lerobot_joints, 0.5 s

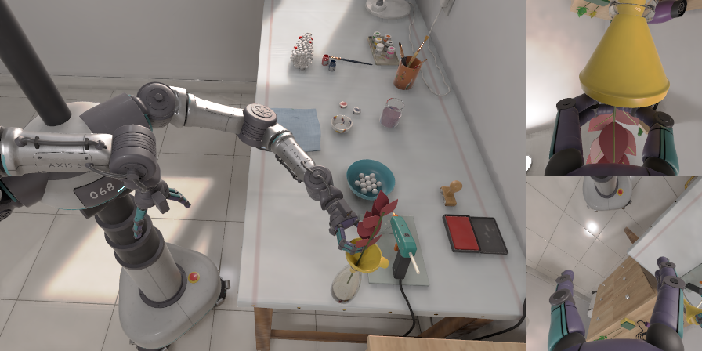R joints 150 -4 56 85 -23 -76 -31, 273 38 323, 0 0 -100, 0 100 0, 83, tips 0 -50 96, 8 49 97, -8 49 97. L joints 55 53 129 71 142 7 18, 546 294 248, 95 -30 1, 30 95 -3, 0, tips 0 7 84, 8 -5 85, -8 -5 85. Torso joints 305. Camera 629 -45 869, -44 41 -80, 67 74 0
{"right_j1.pos": 150.4, "right_j2.pos": -4.2, "right_j3.pos": 55.8, "right_j4.pos": 84.5, "right_j5.pos": -22.7, "right_j6.pos": -75.7, "right_j7.pos": -31.4, "right_grip.pos": 100, "right_thumb_x.pos": 0.0, "right_thumb_y.pos": -49.8, "right_thumb_z.pos": 96.1, "right_index_x.pos": 7.6, "right_index_y.pos": 49.0, "right_index_z.pos": 96.9, "right_middle_x.pos": -7.6, "right_middle_y.pos": 49.0, "right_middle_z.pos": 96.9, "left_j1.pos": 55.2, "left_j2.pos": 53.2, "left_j3.pos": 128.9, "left_j4.pos": 71.2, "left_j5.pos": 142.1, "left_j6.pos": 7.4, "left_j7.pos": 17.8, "left_grip.pos": 0, "left_thumb_x.pos": 0.0, "left_thumb_y.pos": 6.8, "left_thumb_z.pos": 84.4, "left_index_x.pos": 7.6, "left_index_y.pos": -4.7, "left_index_z.pos": 85.1, "left_middle_x.pos": -7.6, "left_middle_y.pos": -4.7, "left_middle_z.pos": 85.1, "t1.pos": 304.7}

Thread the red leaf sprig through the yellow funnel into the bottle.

{"right_j1.pos": 150.5, "right_j2.pos": -4.2, "right_j3.pos": 55.8, "right_j4.pos": 84.5, "right_j5.pos": -22.7, "right_j6.pos": -75.7, "right_j7.pos": -31.4, "right_grip.pos": 100, "right_thumb_x.pos": 0.0, "right_thumb_y.pos": -49.8, "right_thumb_z.pos": 96.1, "right_index_x.pos": 7.6, "right_index_y.pos": 49.0, "right_index_z.pos": 96.9, "right_middle_x.pos": -7.6, "right_middle_y.pos": 49.0, "right_middle_z.pos": 96.9, "left_j1.pos": 54.9, "left_j2.pos": 54.2, "left_j3.pos": 128.6, "left_j4.pos": 72.6, "left_j5.pos": 142.3, "left_j6.pos": 6.9, "left_j7.pos": 18.4, "left_grip.pos": 25, "left_thumb_x.pos": 0.0, "left_thumb_y.pos": 17.9, "left_thumb_z.pos": 84.5, "left_index_x.pos": 7.6, "left_index_y.pos": -16.3, "left_index_z.pos": 85.2, "left_middle_x.pos": -7.6, "left_middle_y.pos": -16.4, "left_middle_z.pos": 85.1, "t1.pos": 304.7}
